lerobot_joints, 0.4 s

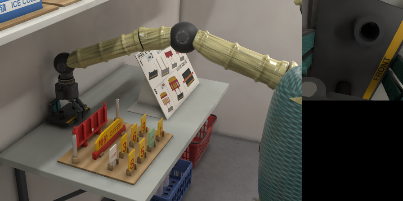R joints 111 -7 23 44 -19 -70 108, 994 22 12, -1 1 -100, -100 -6 1, 110. Torso joints 497. Base. Camera -29 1239 866, 42 -79 -45, -88 -47 2
{"j1.pos": 111.3, "j2.pos": -7.2, "j3.pos": 22.5, "j4.pos": 43.7, "j5.pos": -18.9, "j6.pos": -69.9, "j7.pos": 108.4, "grip.pos": 98, "t1.pos": 497.3, "forward.pos": 0.0, "left.pos": 0.0, "turn_left.pos": 0.0}

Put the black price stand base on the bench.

{"j1.pos": 114.6, "j2.pos": -6.8, "j3.pos": 22.7, "j4.pos": 46.2, "j5.pos": -18.3, "j6.pos": -70.5, "j7.pos": 108.6, "grip.pos": 89, "t1.pos": 498.2, "forward.pos": -0.1, "left.pos": 0.0, "turn_left.pos": 0.0}
